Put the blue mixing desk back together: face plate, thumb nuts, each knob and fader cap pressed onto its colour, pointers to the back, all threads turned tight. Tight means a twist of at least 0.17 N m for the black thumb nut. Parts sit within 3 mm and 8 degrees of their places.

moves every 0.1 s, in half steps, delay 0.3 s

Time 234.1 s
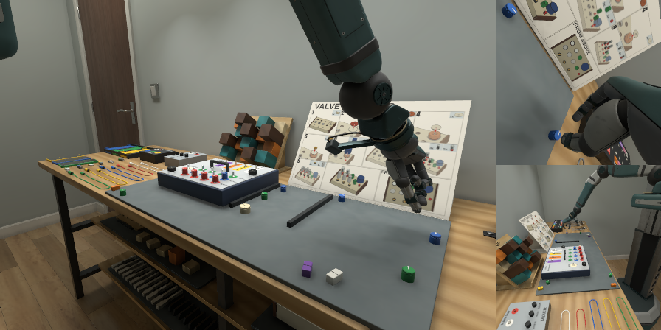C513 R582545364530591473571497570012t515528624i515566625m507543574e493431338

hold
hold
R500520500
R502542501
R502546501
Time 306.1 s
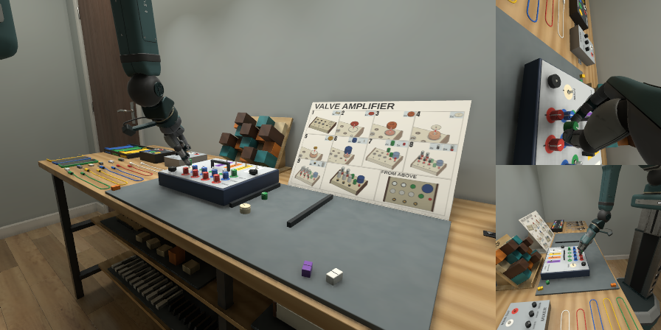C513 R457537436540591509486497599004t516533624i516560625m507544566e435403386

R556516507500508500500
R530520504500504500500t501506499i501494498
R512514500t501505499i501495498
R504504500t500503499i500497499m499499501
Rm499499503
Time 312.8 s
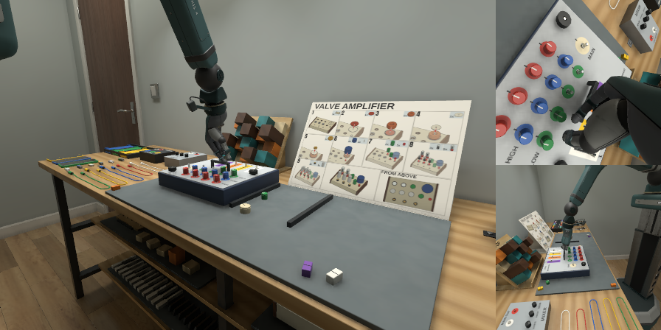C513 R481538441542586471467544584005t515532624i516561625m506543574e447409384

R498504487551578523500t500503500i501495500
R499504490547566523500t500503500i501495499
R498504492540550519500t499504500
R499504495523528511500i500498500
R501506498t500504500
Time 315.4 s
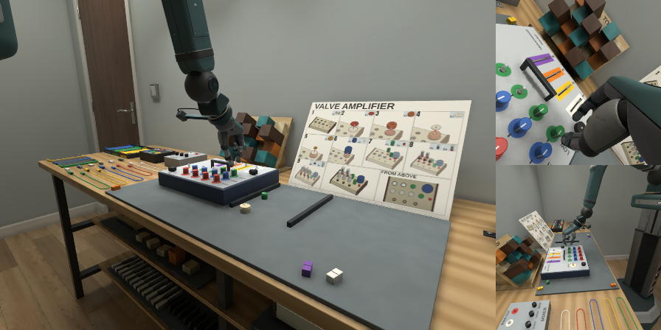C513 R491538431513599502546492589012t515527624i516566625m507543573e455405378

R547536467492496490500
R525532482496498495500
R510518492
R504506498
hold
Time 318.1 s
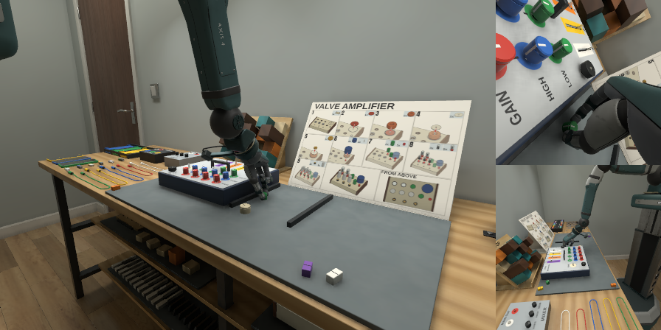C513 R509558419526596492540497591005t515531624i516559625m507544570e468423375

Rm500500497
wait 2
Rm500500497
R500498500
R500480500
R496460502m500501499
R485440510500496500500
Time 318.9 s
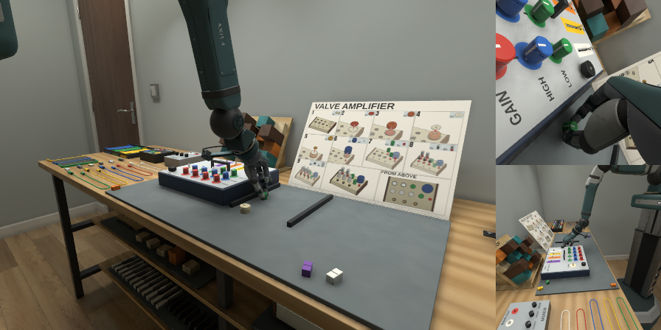C513 R509558419526596492540497591005t515531624i516559625m507544565e468423375

R470430519500492500500
R450436533500488500500
R434450545500484500500
R422466554500482500500
R414478559499480502500
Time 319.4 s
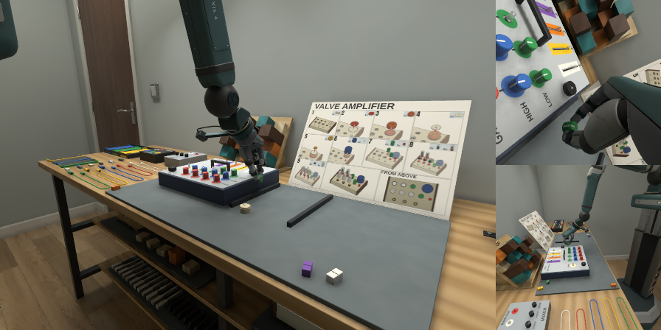C513 R504544422527596494537496593005t515531624i516559625m507545563e464412374

R412484559499478502500
R413490558500480500500
R419498555500482500500
R429506549500484500500
R450516533500490500500
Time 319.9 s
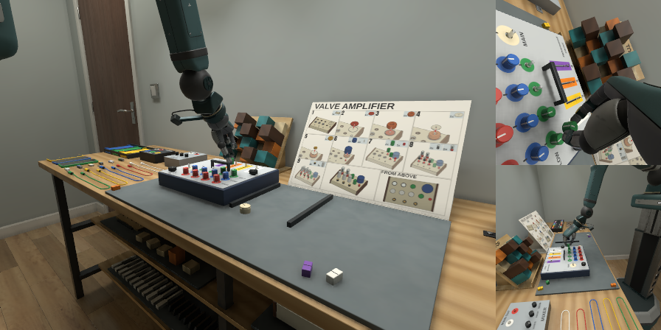C513 R481536438527596498517497598005t515531624i516559625m507545563e449404381

R474520517502494501500
R490514506
R496504502
hold
hold
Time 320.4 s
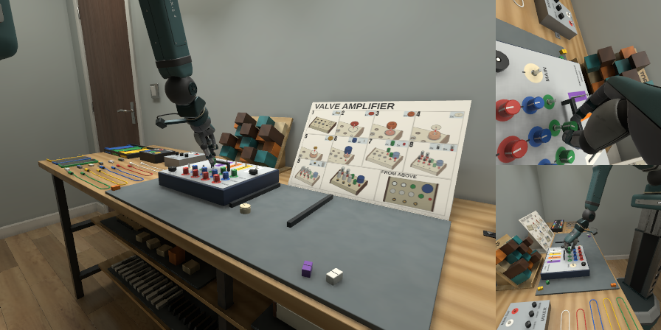C513 R470540446527596501509497600005t515531624i516559625m507545563e443407385

R499506502
R501510503
R502512501
R500512500
R500512500500500500500
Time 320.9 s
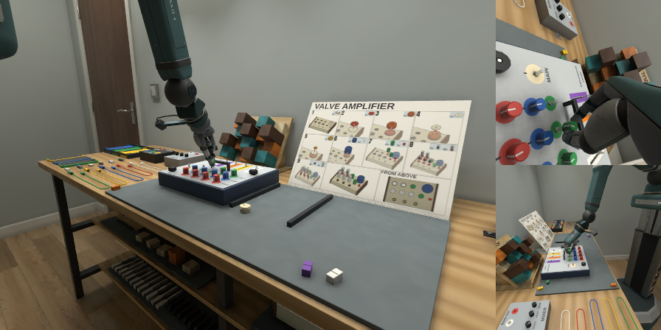C513 R470541446527596501509496600005t515531624i516559625m507545563e443409386

R500514500
hold
hold
R500500500
hold
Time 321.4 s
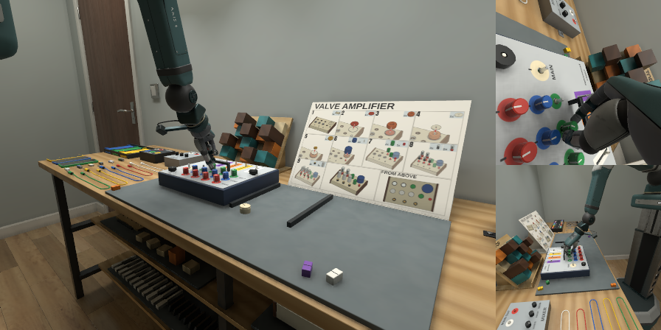C513 R470544446527596501509496600005t515532624i516559625m507545563e444411387

Rt501506499i500496499
Rt500502500i500499500
Rt500499500i500501500
Rt500497500i500503500
Rt500497500
hold
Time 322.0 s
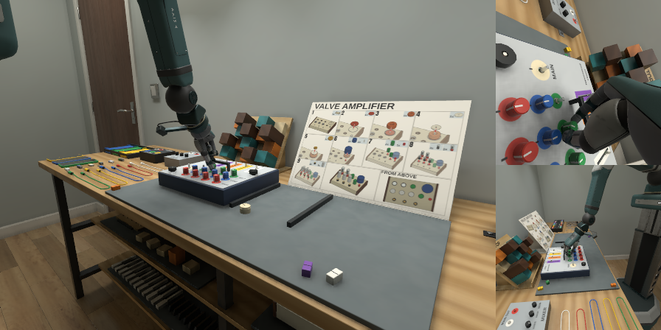C513 R470544446527596501509496600006t515531624i516560626m507545563e444412387

Rt500499500i500503500m500500502
Rm500497504
R500500500496496500500m500499507
R501498505474480496500i499501500m500500504
R504494509451462492500m500500503
R506492510443452494500m499500502
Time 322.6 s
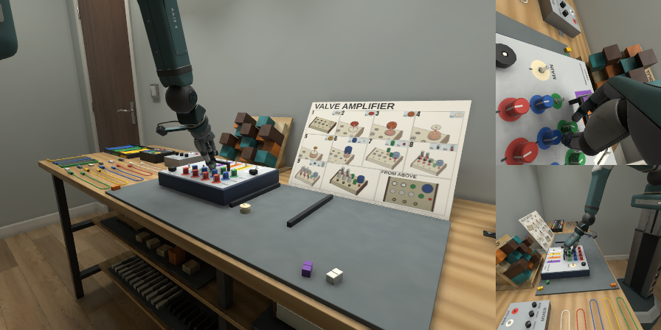C513 R470544446527596500508498600010t515528624i516564625m507543567e444411387

R505494512443448499500
R505496512443444502500i500502500m500500502
R506496510448446506500m500500502
R503498502468466507500m500500502
R499500495m500500502
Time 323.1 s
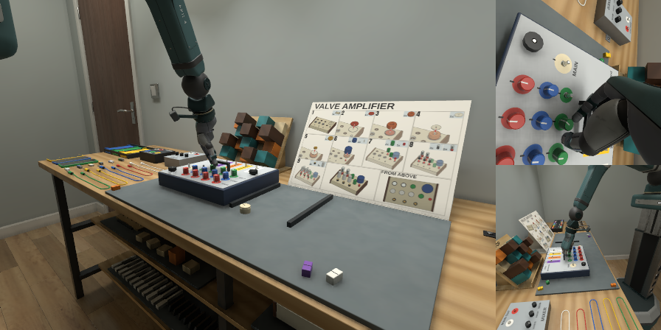C513 R471543447537588471472540587010t515528624i515564625m506543571e443413388

R495500493
R490498497500500500500m500501502
hold
Ri500499500
hold
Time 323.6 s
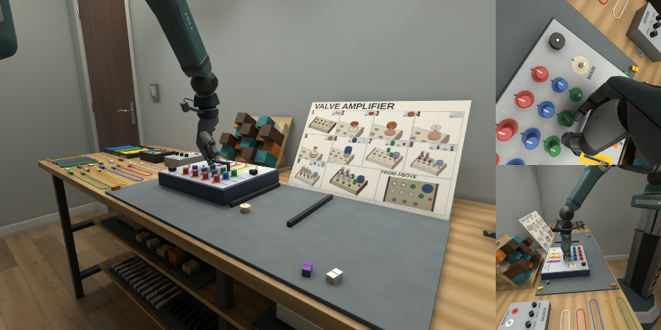C513 R471542447541583463454554570011t515528624i515566625m506543573e443420390

hold
R498500499
hold
R498500499
hold
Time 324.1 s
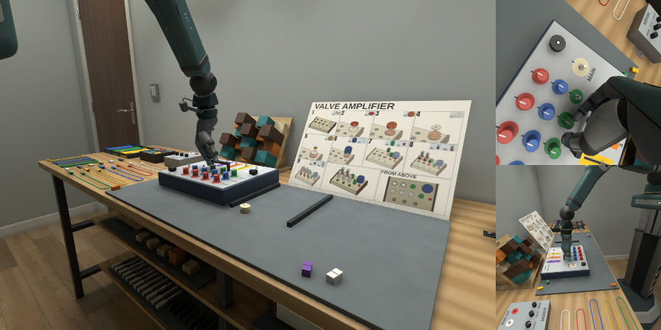C513 R471542447541583463454554570011t515528624i515565625m506544574e442420390

hold
hold
R500500504500498500500
R498498508
R497492505505500499500
R498484499509500496500
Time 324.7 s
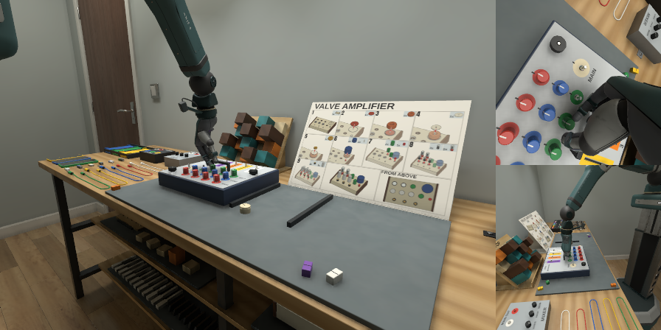C513 R470542447541583463454554570011t515528624i515565625m506544574e442420390

R499480497508500498500
R499484497
R500490500500500500500
hold
hold
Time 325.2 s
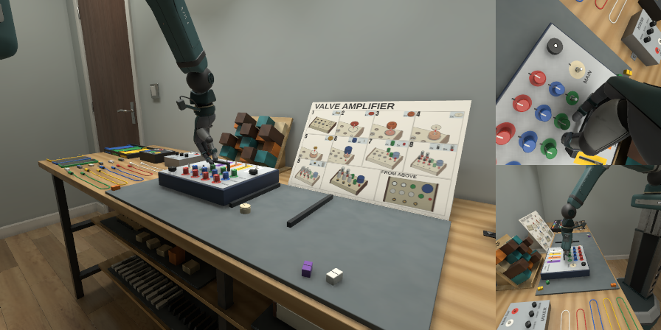C513 R470539448543584467454552572011t515528624i515565625m506544574e441416390

hold
R501502498510518499500t500505500i500496500
R502502497521538500500
R503500495535560504500i500496500
R504502493546576508500t500504500i500495500
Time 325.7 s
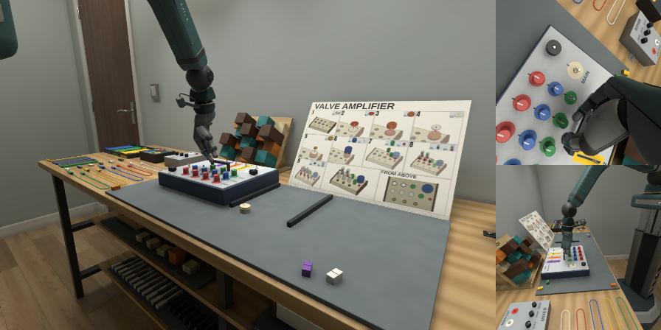C513 R470538448541585467458550576010t515529624i515565625m506544574e441414389

R506504490556586515500t500504500
R507504488561588522500t500504500i501495500
R504504489556572523500t500504500i501495500
R503504490544552519500t500504500i501495500
R503506495525528512500t500504500i501495500
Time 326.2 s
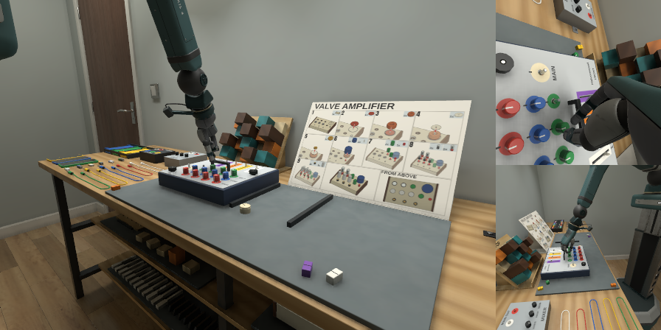C513 R470539446517597484512514598001t515535624i516558625m506544574e443408386

R501506498509510505500t500504500i500496500
R500510500t500502500
R500512500t500505498i500494498m500500499
R500516500t501510497i502489496m500500497
R502524501t501509497i502490496
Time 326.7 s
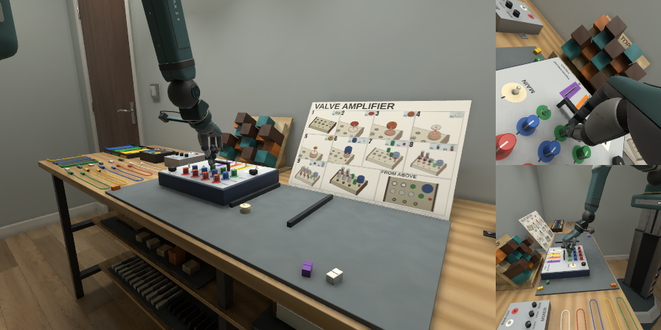C513 R470541446503600508543492590000t515540625i517553626m506544574e445409385

R500526500t501508498i502491497m500500497
R500528500t501509497i502490496m500500497
Rt501509497i502488496m500500497
Rt501510497i502487496m500500497
Rt501511496i502486495m500500497
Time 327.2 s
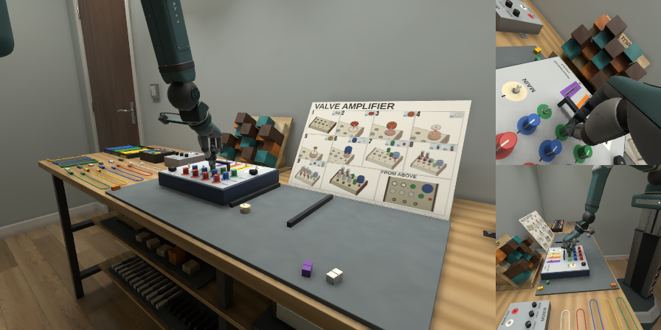C513 R470542446503600508543491590000t515541624i517553626m506544571e446410386

Rt501512496i502485494m500500497
R501526503
R499508502t500506498i500492497m500500501
R499488506t499495499i498504499m500500505
R493462524497496501500t499487500i497514500m500500506
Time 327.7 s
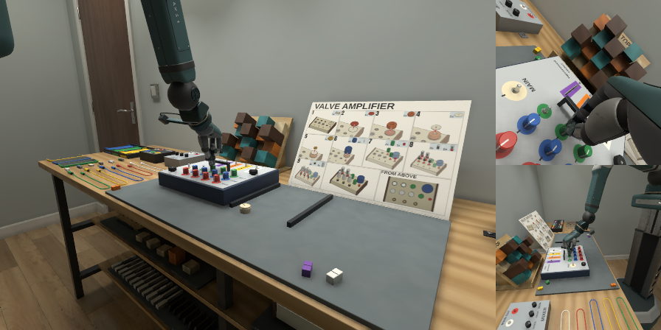C513 R470542446503600508544491590000t516542624i518552626m506544566e446410385

R486440547495492501500t500487500i498515500m500500506
R477438570491490504500i499511500m500500502
R474444591487490506500m500500502
R470448603485488505500
R469452605485488505500
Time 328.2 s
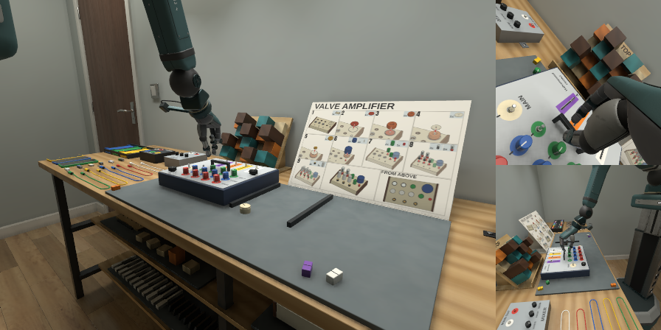C513 R468533452502600505540495591009t515530624i515564626m506544573e443405384

R469454605486490504500
R468458602488490505500
R469468596488492505500
R474480584489492503500
R483498557495494501500
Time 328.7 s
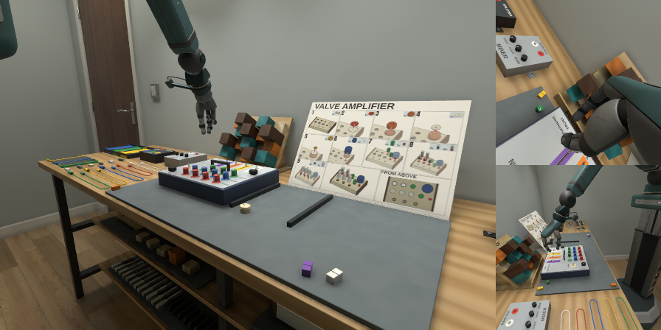C513 R460520479497600491530510595013t515527624i515566625m506544574e436409389

R492512530497498501500
R496510511
hold
hold
hold
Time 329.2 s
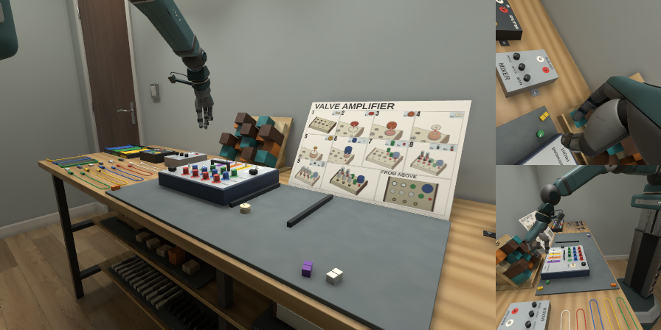C513 R456518495495598483525518595013t515527624i515566625m506544574e433430395

hold
R500508500
R500520500e500520500
R500536500e500536500
R500548500e500546500
R500548500e500548500
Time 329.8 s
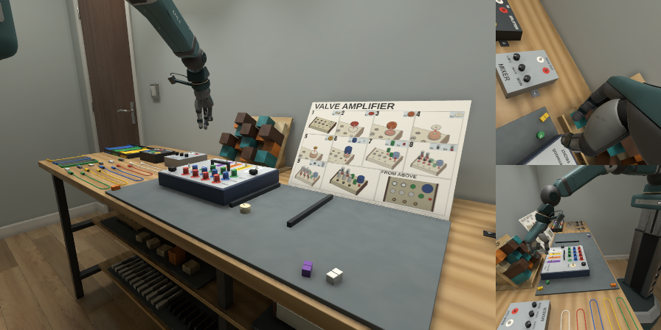C513 R455519495495599483525517595013t515527624i515566625m506544574e433430395

R500546500e500546500
R500546500e500546500
R500546500e500544500
R500540500e500538500
R500530500e500530500
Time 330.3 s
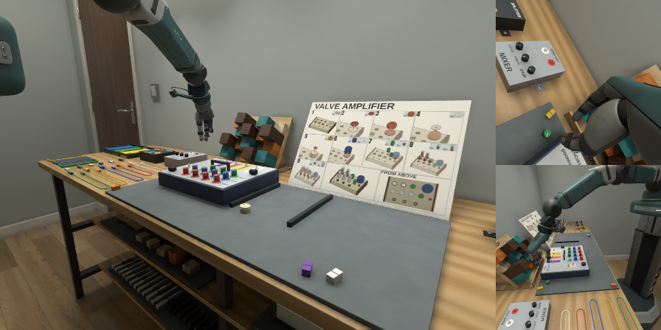C513 R455531495495598483525517595013t515527624i515566625m506544574e433442395

R500528500e500530500
R500532500e500534500
R500538500e500538500
R502534501e499536497
R500524500e501528498
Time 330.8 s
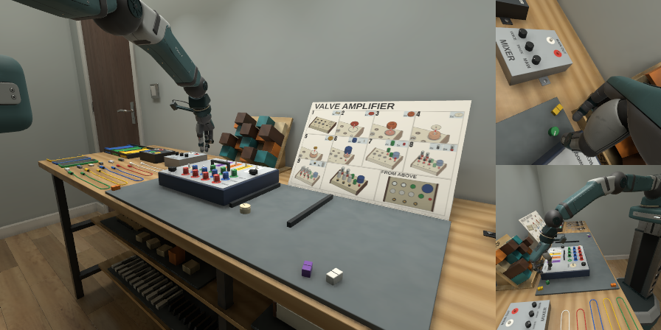C513 R455541495495599483525517595013t515527624i515566625m506544574e433452395

R500510500
hold
hold
hold
hold
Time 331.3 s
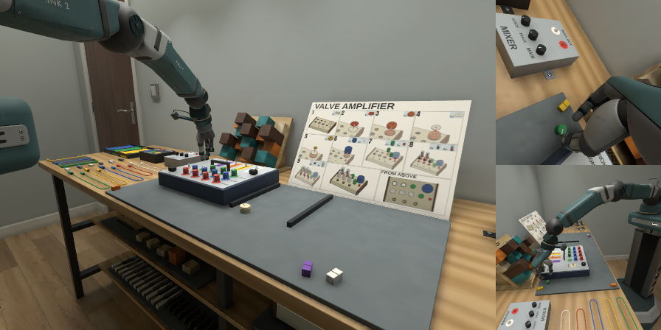C513 R455548495495599483525517595013t515527624i515566625m506544574e433460395

R500524500
R500544500
R502550501
R502540501
R500522500
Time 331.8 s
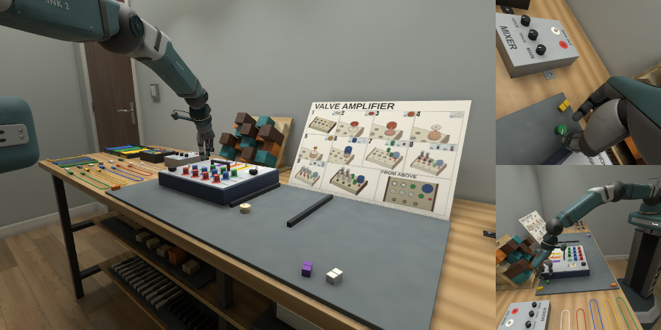C513 R455551495495598483525517595013t515527624i515566625m506544574e433464396

R500508500
hold
hold
Rt500505500i500497500
hold
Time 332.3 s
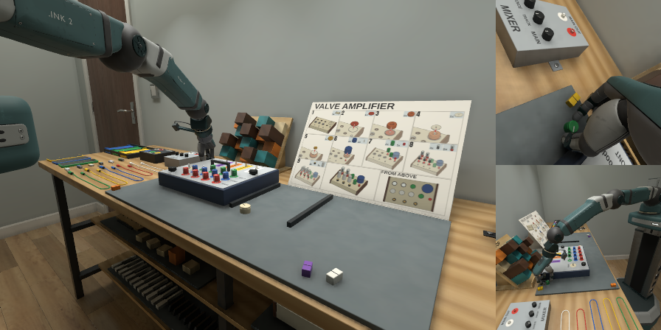C513 R456558495495599484526517595012t515527624i516565625m506544574e433469396

Ri500497500
Rt500504500i500496500
Rt500503500i500496500
Rt500503500i500496500
Rt500501499i500498499
Rt500505498i501494498m500500498
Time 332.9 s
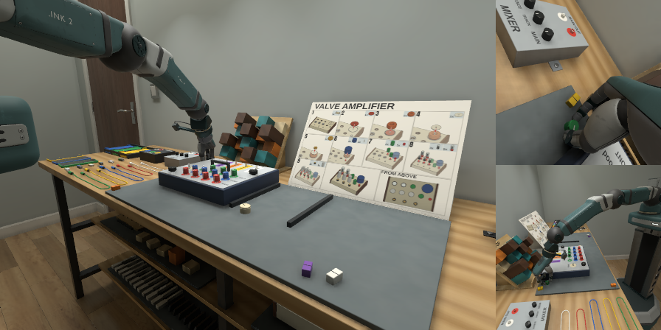C513 R456558495495599484526517595006t515532624i515563625m506544574e433469396

Rt500507498i501493498m500500497
hold
Rm500500497
Rt501507498i501493498m500500497
Rm500500497
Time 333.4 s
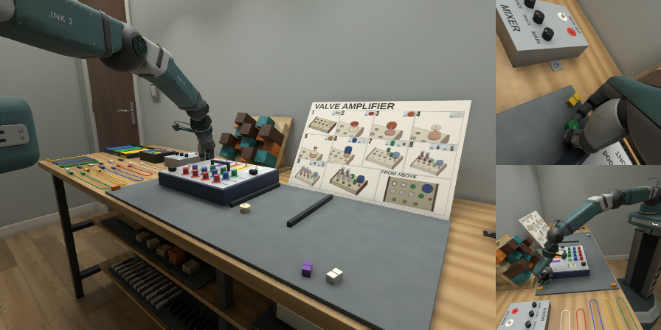C513 R456558495495599484526517595004t515533624i515562625m507544572e433469396

Rm500500497
hold
Rm500500497
hold
hold
Rm500500497
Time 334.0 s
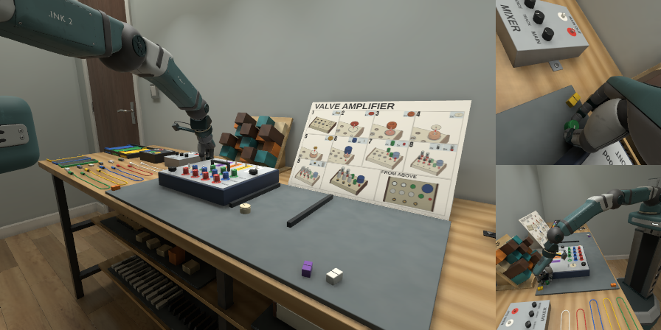C513 R456558495495599484525517595004t515534624i515561625m507544567e433469396

hold
R500488500
R500466500
R500436496
R502410485
R504400470503502499500
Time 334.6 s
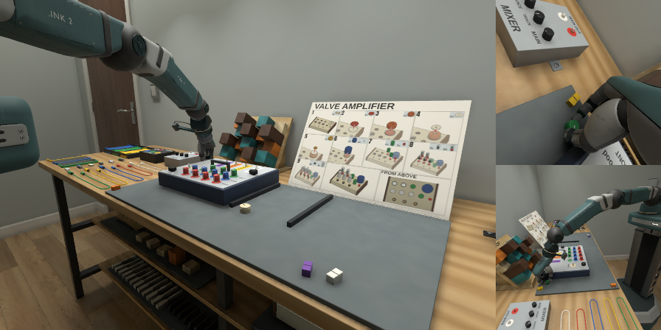C513 R456557495495598483525517595004t516534624i515561625m507544563e433468396

R508406451503504499500
R512428428503504499500
R515454407503506499500
R516480394503508499500
R517498387503508499500
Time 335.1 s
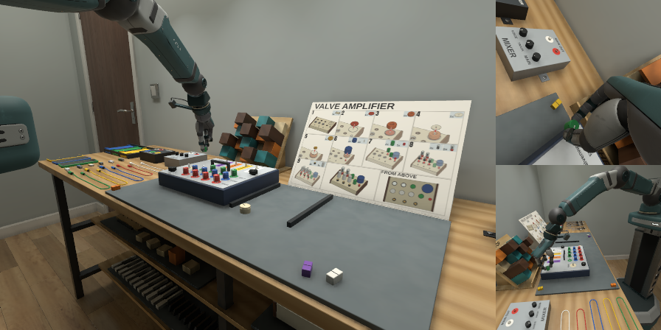C513 R456535489496599486527515595004t516534624i515561625m507544563e433441391

R518518395503508499500
R513536410503508499500
R511546437500506500500
R508546467
R505534487
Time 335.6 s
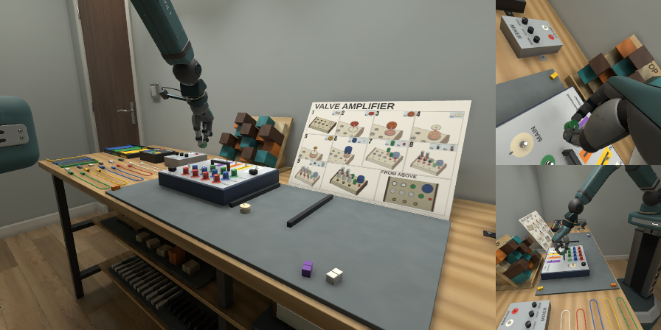C513 R460531462496599490534510594004t516534624i515561625m507544563e434417377

R502516497
R501504498
hold
Rt499506499m500501500
R500502500
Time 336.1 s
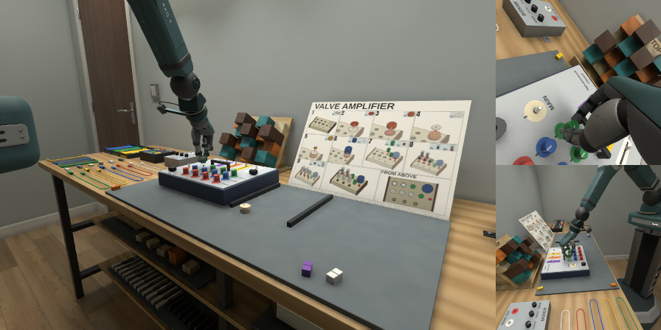C513 R462540453496599490536510593004t516534624i515561625m507544563e436417377

R501506498
R501510498
R501512498
R500512500
R500514500
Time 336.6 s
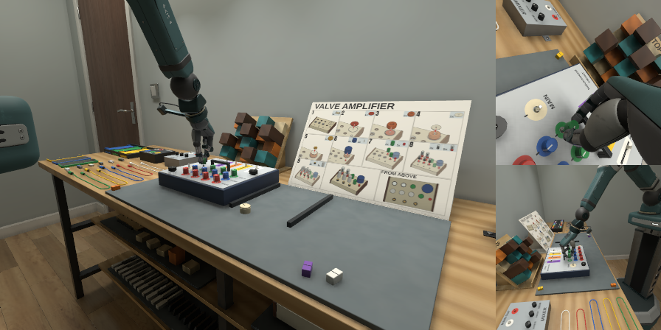C513 R462541453496599490536510593004t515534624i515561625m507545563e436418377

R500512500
hold
hold
hold
Rt500503499i500496499
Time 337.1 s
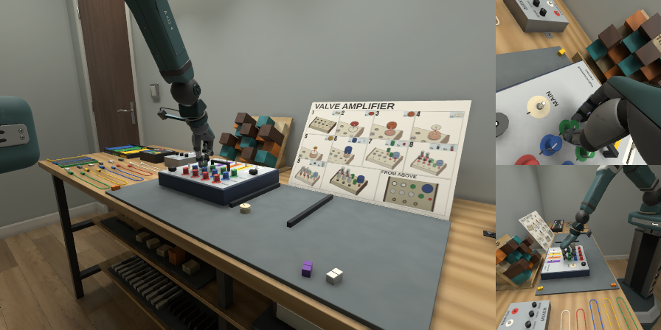C513 R462544453496599490536510593004t515534624i515561625m507545563e437420378

Rt500499500i500499500
Rt500498500i500502500
Rt500496500i500504500
Rt500497500
Rt500497500i500502500
Ri500499500m500499505
